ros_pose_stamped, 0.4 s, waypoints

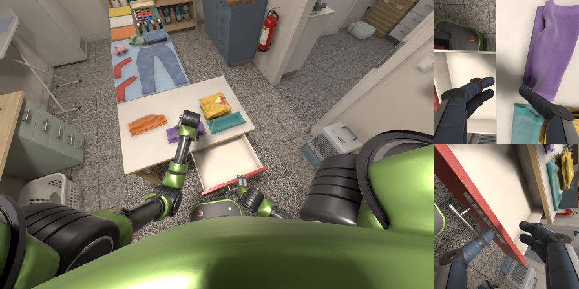R 254 -161 852, 73 -6 -69, 66 -23 72, 42, tips 0 -30 145, 12 29 147, -12 29 147. L 553 58 941, -3 0 -100, 99 17 -3, 41, tips 0 29 145, 12 -28 147, -12 -28 147. Base. Head -9 63. Camera 94 -11 1683, 45 -7 -89, -15 -99 0
right_pose: {position: {x: 0.2544, y: -0.1608, z: 0.8518}, orientation: {x: 0.726, y: 0.561, z: 0.293, w: 0.268}}
right_gripper: {position: 0.0419}
right_thumb: {thumb_x: 0.0000, thumb_y: -0.0301, thumb_z: 0.1455}
right_index: {index_x: 0.0115, index_y: 0.0293, index_z: 0.1471}
right_middle: {middle_x: -0.0115, middle_y: 0.0286, middle_z: 0.1471}
left_pose: {position: {x: 0.5534, y: 0.0583, z: 0.9412}, orientation: {x: -0.645, y: -0.764, z: 0.010, w: 0.014}}
left_gripper: {position: 0.0407}
left_thumb: {thumb_x: 0.0000, thumb_y: 0.0294, thumb_z: 0.1453}
left_index: {index_x: 0.0115, index_y: -0.0285, index_z: 0.1467}
left_middle: {middle_x: -0.0115, middle_y: -0.0283, middle_z: 0.1466}
base: {forward: 0.0000, left: 0.0000, turn_left: 0.000}
head: {pan: -0.152, tilt: 1.100}

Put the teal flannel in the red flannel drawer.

right_pose: {position: {x: 0.3097, y: -0.1657, z: 0.8952}, orientation: {x: 0.853, y: 0.352, z: 0.271, w: 0.275}}
right_thumb: {thumb_x: 0.0000, thumb_y: -0.0301, thumb_z: 0.1454}
right_index: {index_x: 0.0115, index_y: 0.0297, index_z: 0.1469}
right_middle: {middle_x: -0.0115, middle_y: 0.0285, middle_z: 0.1472}
left_pose: {position: {x: 0.5534, y: 0.0583, z: 0.9413}, orientation: {x: -0.645, y: -0.764, z: 0.010, w: 0.013}}
left_thumb: {thumb_x: 0.0000, thumb_y: 0.0294, thumb_z: 0.1452}
left_index: {index_x: 0.0115, index_y: -0.0287, index_z: 0.1464}
left_middle: {middle_x: -0.0115, middle_y: -0.0284, middle_z: 0.1462}
base: {forward: 0.0001, left: 0.0000, turn_left: 0.000}
